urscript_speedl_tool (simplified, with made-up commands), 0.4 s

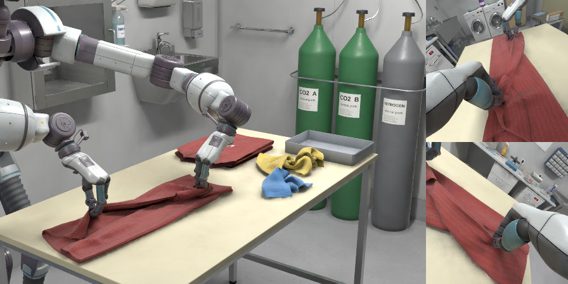R -341 701 1634, 0 100 -1, 81 0 -59, 0, tips 18 49 154, 25 66 155, 6 64 154. L -37 698 1855, -21 97 15, 37 -7 93, 0, tips 20 -49 154, 32 -60 154, 6 -63 154. Base. Camera 764, 0 29 96, 100 0 0

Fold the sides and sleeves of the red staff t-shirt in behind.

right: speedl(in_tool([-0.004, -0.013, -0.010, 0.00, 0.00, 0.00]), a=5)
right: rq_move(255)
right: set_thumb([0.000, 0.000, 0.000])
right: set_index([0.000, 0.000, 0.000])
right: set_middle([0.000, 0.000, 0.000])
left: speedl(in_tool([0.032, 0.004, -0.023, 0.00, -0.03, 0.04]), a=5)
left: rq_move(254)
left: set_thumb([0.000, 0.000, 0.000])
left: set_index([0.000, 0.000, 0.000])
left: set_middle([0.000, 0.000, 0.000])
set_base([0.000, 0.000, 0.000])
